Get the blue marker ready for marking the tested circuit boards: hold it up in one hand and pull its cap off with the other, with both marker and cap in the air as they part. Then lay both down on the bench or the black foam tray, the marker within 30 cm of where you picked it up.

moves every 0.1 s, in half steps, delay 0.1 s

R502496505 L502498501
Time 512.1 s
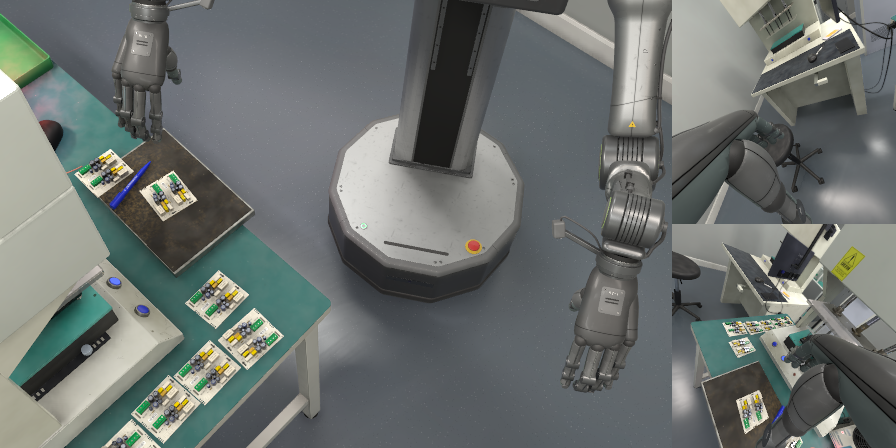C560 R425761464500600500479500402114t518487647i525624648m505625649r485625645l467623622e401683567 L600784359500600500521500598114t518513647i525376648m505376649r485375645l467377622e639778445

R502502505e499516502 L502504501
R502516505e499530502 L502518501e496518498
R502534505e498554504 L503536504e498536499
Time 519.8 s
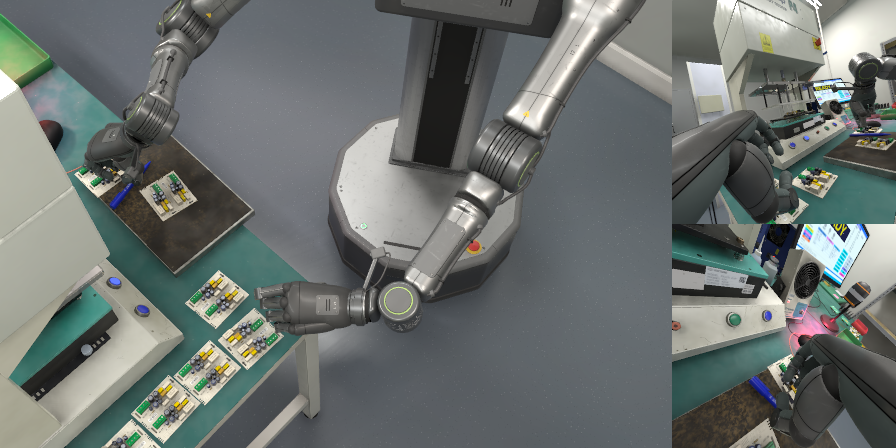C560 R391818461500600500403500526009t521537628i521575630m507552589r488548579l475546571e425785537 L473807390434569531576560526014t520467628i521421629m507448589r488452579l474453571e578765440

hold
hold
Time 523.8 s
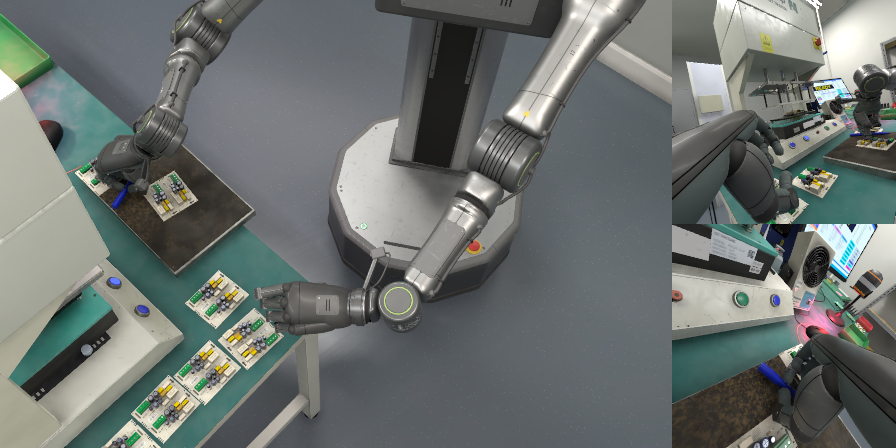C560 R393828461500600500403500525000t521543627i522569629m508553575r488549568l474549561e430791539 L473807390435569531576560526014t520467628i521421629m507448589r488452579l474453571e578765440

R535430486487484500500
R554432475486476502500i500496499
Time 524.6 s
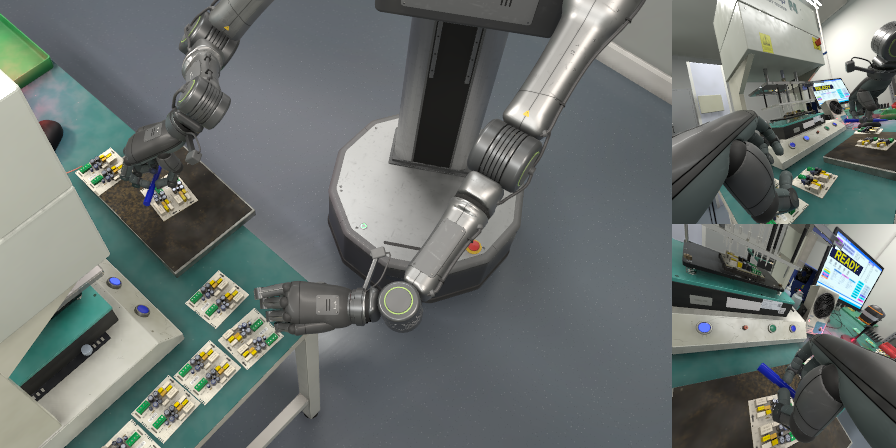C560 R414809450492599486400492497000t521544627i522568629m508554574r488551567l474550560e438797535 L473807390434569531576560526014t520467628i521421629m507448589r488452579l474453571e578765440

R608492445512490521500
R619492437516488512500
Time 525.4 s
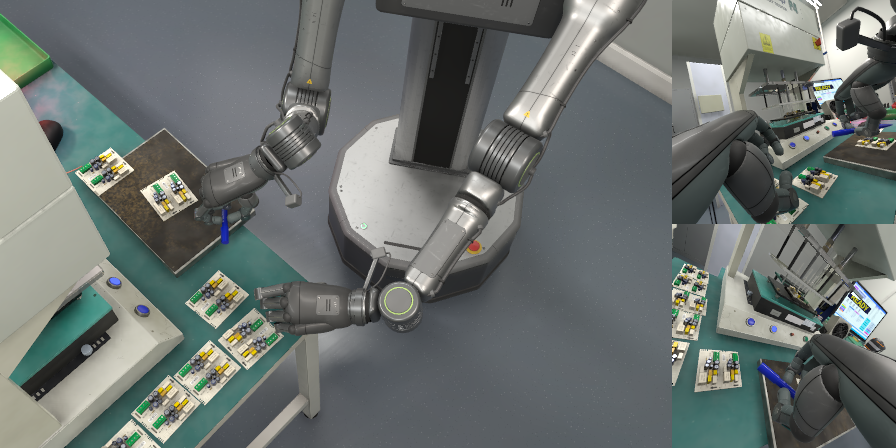C560 R451807428484599498404484478000t521544627i522568629m508554574r488551567l474550560e490811502 L473807390434569531576560526014t520467628i521421629m507448589r488452579l474453571e578765440

R584498425503478504500
R565498433500482504500
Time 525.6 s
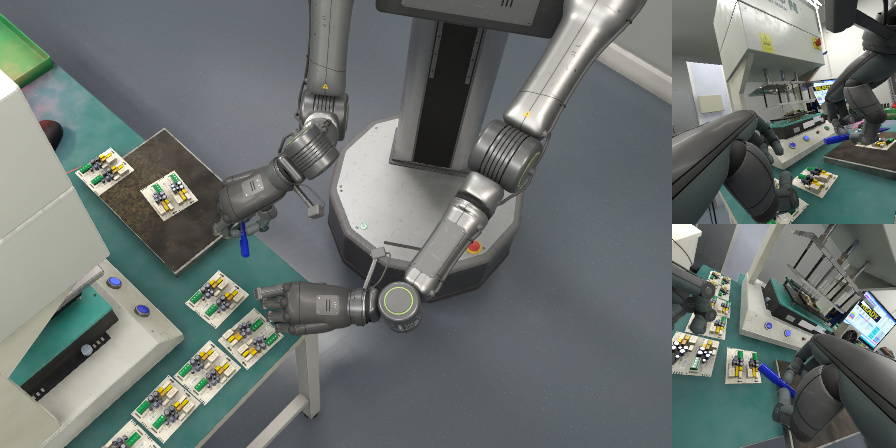C560 R460807421484599499406485471000t521544627i522568629m508554574r488551567l474550560e500810498 L473807390434569531576560526014t520467628i521421629m507448589r488452579l474453571e578765440

R545498448500486504500
R527498462499490502500
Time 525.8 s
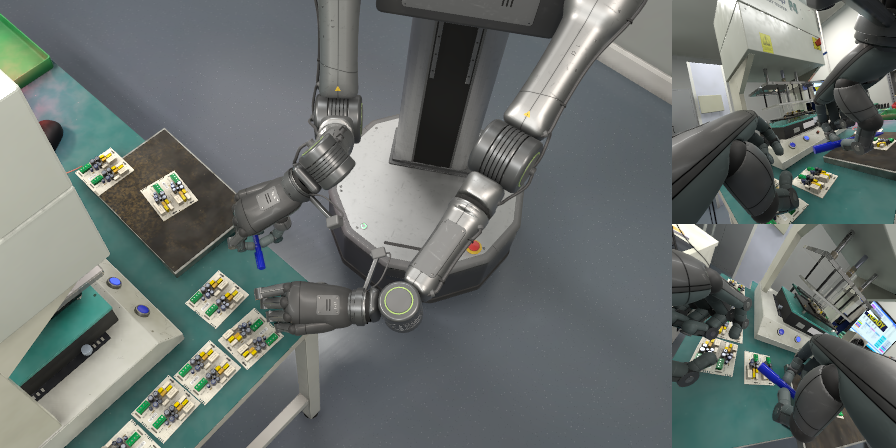C560 R466807415483599499408484465000t521544627i522568629m508554574r488551567l474550560e506808494 L474807390434569531576560526014t520467628i521421629m507448589r488452579l474453571e578765440

R514498480
R506498492
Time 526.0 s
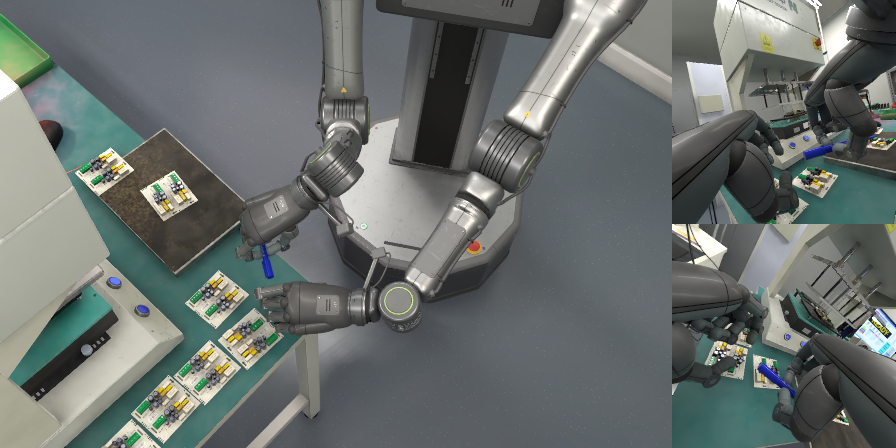C560 R469807411482598498409483462000t521544627i522568629m508554574r488551567l474550560e509807493 L473807390434569531576560526014t520467628i521421629m507448589r488452579l474453571e578765440

hold
hold
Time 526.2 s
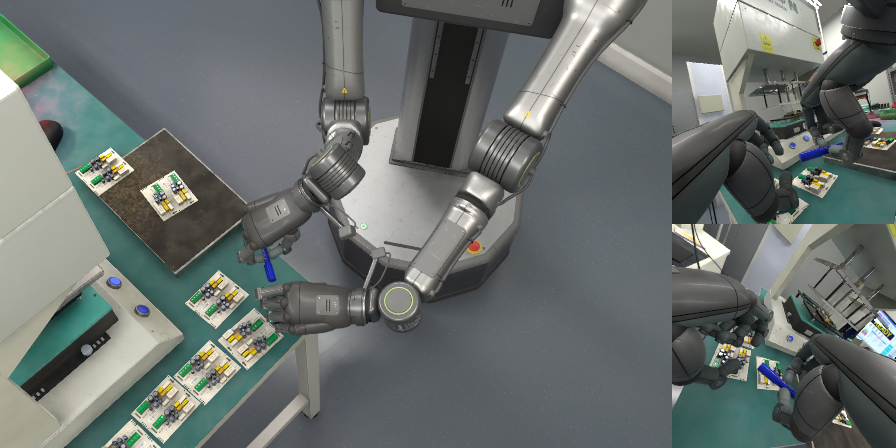C560 R469807410483598498409483461000t521544627i522568629m508554574r488551567l474550560e509807492 L473807390434569531576560526014t520467628i521421629m507448589r488452579l474453571e578765440

hold
R505498485502498501500
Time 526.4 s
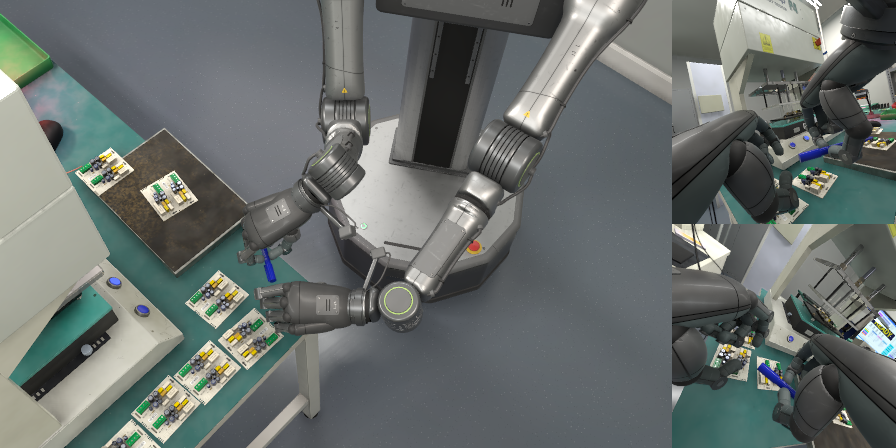C560 R469807409483598498409483461000t521544627i522568629m508554574r488551567l474550560e509807492 L473807390434569531576560526014t520467628i521421629m507448589r488452579l474453571e578765440

R510500469505498503500
R514500456507498503500
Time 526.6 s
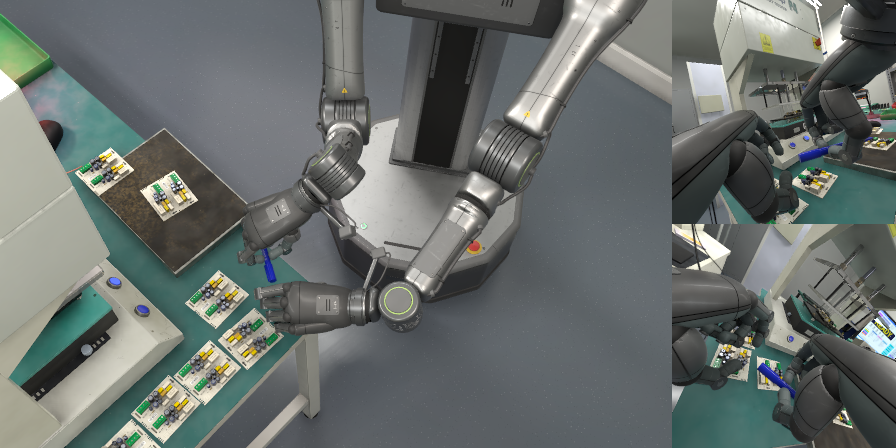C560 R469807409483598498409483461000t521544627i522568629m508554574r488551567l474550560e509806492 L473807390434569531576560526014t520467628i521421629m507448589r488452579l474453571e578765440

R516500452505498503500
R515498459
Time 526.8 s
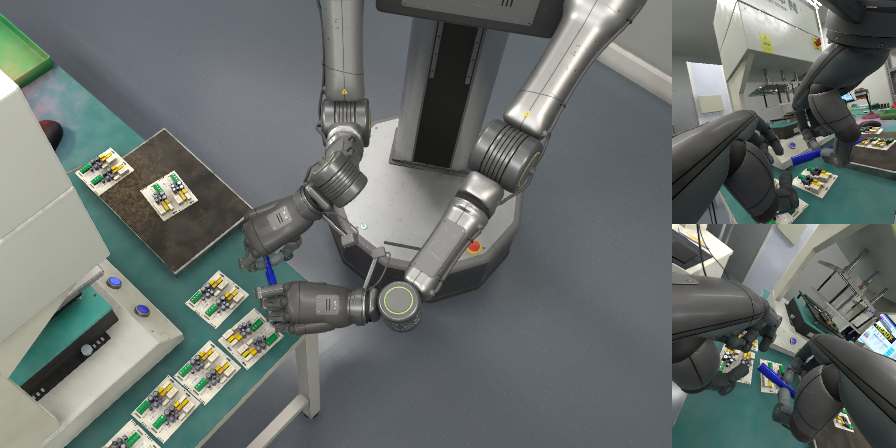C560 R470807405482598500410483460000t521544627i522568629m508554574r488551567l474550560e509805489 L473807390434569531576560526014t520467628i521421629m507448589r488452579l474453571e578765440

R512498470
R508498484t501504499i501496498
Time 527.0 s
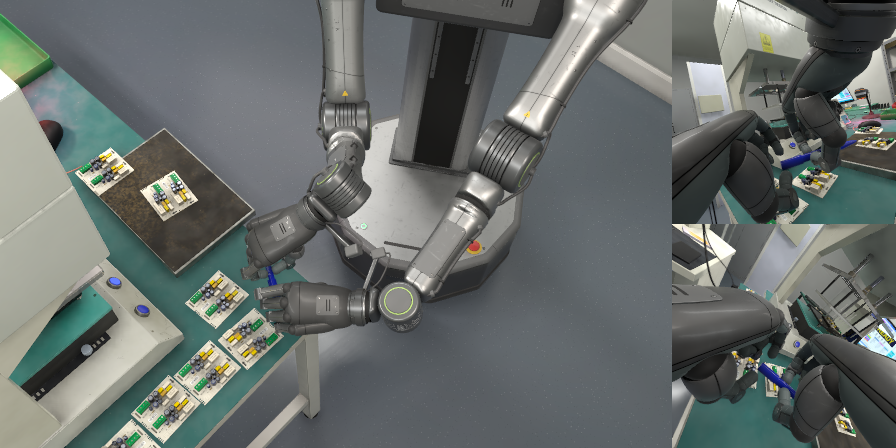C560 R471808401481598501410483459000t521544627i522568629m508554574r488551567l474550560e509803486 L473807390434569531576560526014t520467628i521421629m507448589r488452579l474453571e578765440

hold
hold
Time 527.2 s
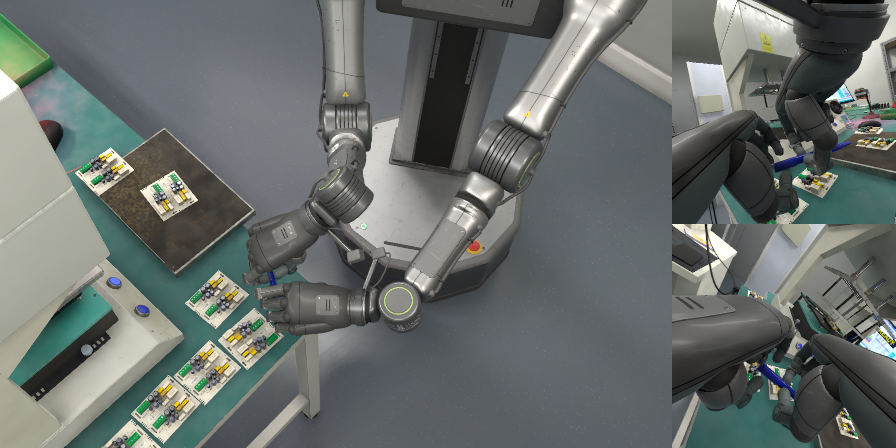C560 R472808399481598501410483459000t521543628i522568629m508554574r488551567l474550560e509802484 L473807390434569531576560526014t520467628i521421629m507448589r488452579l474453571e578765440

Lt501499500i500502500
Lt500495500i500505500
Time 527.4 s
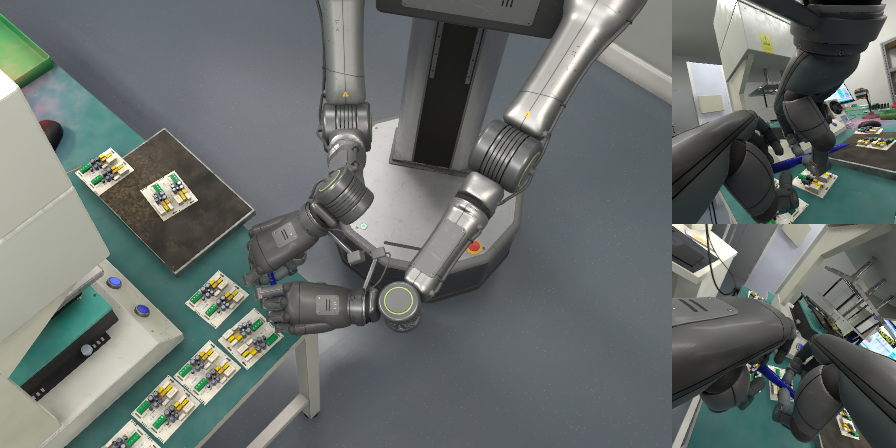C560 R472808399481598501410483459000t521543628i522568629m508554574r488551567l474550560e509802484 L473807390434569531576560526014t520467628i521421629m507448589r488452579l474453571e578765440

hold
Lt500497500i500505500
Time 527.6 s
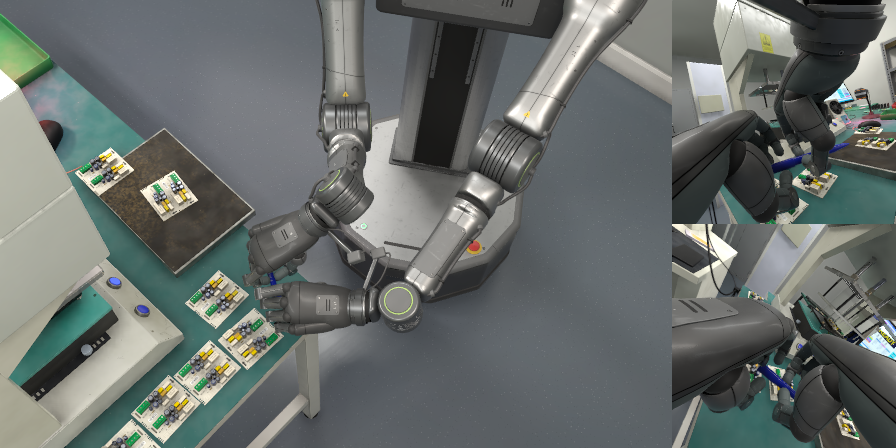C560 R472808399481598501410483459000t521543628i522568629m508554574r488551567l474550560e509802484 L473807390434569531576560526010t520464628i521424630m507449589r488452579l474453571e578765440

Li500505500
Lt501499500i501505500
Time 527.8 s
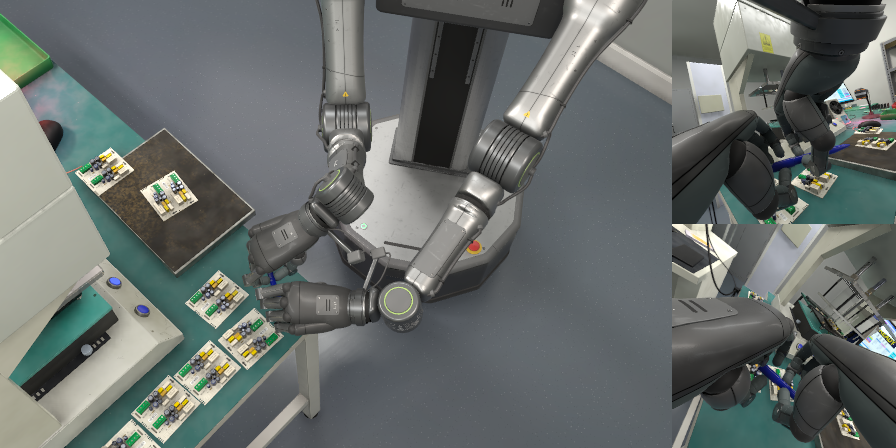C560 R472808399481598501410483459000t521543628i522568629m508554574r488551567l474550560e509802484 L473807390434569531576560526008t520462628i521425630m507449588r488452579l474453571e578765440

Lt500498500i500505500
Lt500497500i501505500
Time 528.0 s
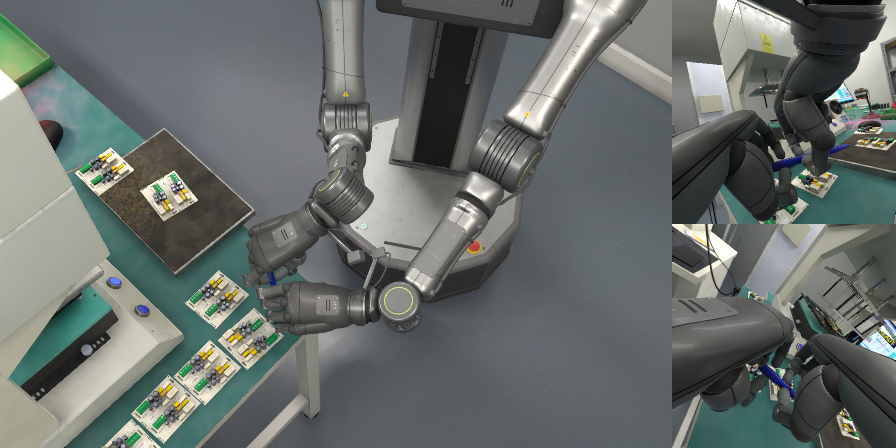C560 R472808399481598501410483459000t521543628i522568629m508554574r488551567l474550560e509802484 L473807390434569531576560526005t521462628i522429630m507449588r488452579l474453571e578765440

Lt500502500i501505500
Lt500501500i500501499
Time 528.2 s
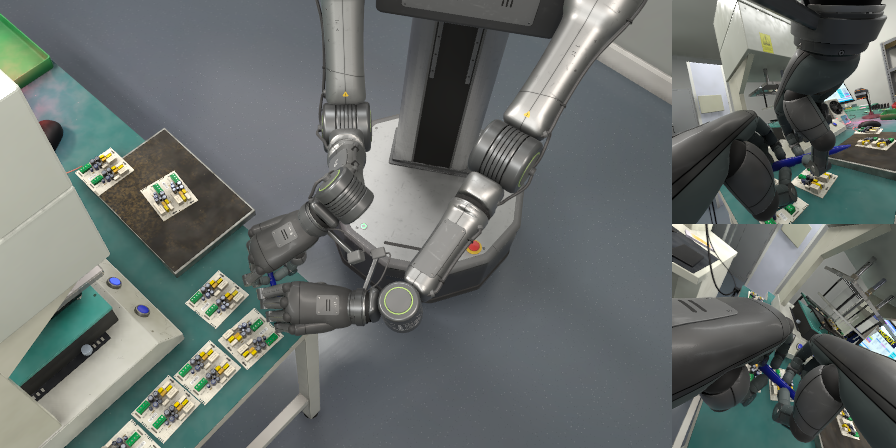C560 R472808399481598501410483459000t521543628i522568629m508554574r488551567l474550560e509802484 L473807390434569531576560526004t521461628i522431630m507449588r488452579l474453571e578765440

Lt500497499i500502498m500500498r500500498l501500499
Lt500494498i500503498m500500496r500500496l501500497
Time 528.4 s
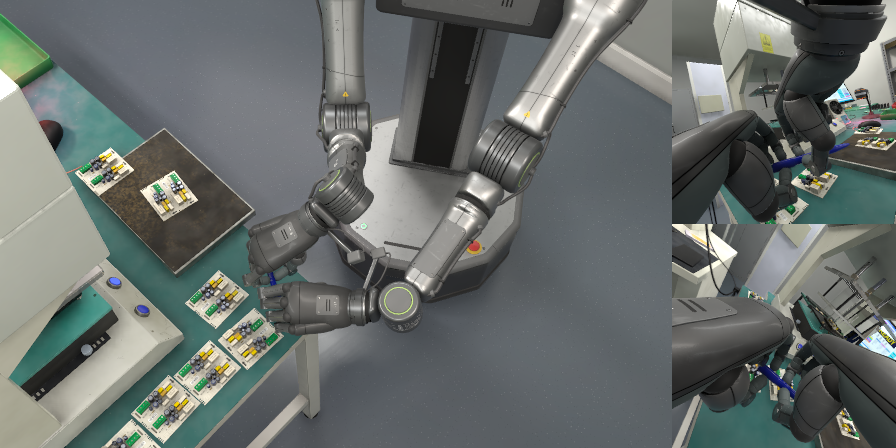C560 R472808399481598501410483459000t521543628i522568629m508554574r488551567l474550560e509802484 L473807390434569531576560526005t521463628i522432630m507449588r488452579l474453571e578765440

Lt501495498
Lt501495498i501504498m500500496r500500496l501499497
